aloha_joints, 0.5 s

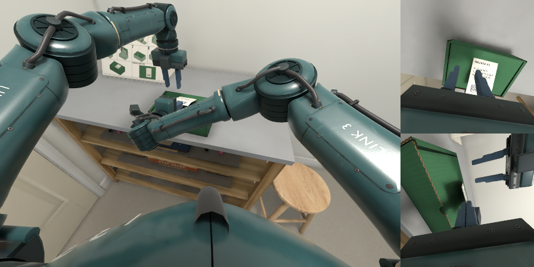R joints 95 -16 -115 82 30 -99 29, 536 101 120, 94 -22 -25, 25 -6 97, 0. L joints 104 5 -117 31 119 -89 10, 637 138 143, 0 1 -100, -22 -98 -1, 36. Torso joints 308. Base. Head 3 47. Camera 109 4 435, 68 4 -73, 5 -100 0
[1.810, 0.084, -2.044, 0.549, 2.069, -1.552, 0.182, 0.33, 1.650, -0.281, -2.007, 1.423, 0.525, -1.737, 0.513, 0.00, 0.308, 0.000, 0.000, 0.000, 0.053, 0.821]

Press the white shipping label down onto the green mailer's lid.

[1.722, -0.034, -2.029, 0.475, 2.044, -1.505, 0.238, 0.33, 1.604, -0.297, -2.041, 1.400, 0.501, -1.731, 0.538, 0.00, 0.308, 0.000, 0.000, 0.000, 0.053, 0.821]
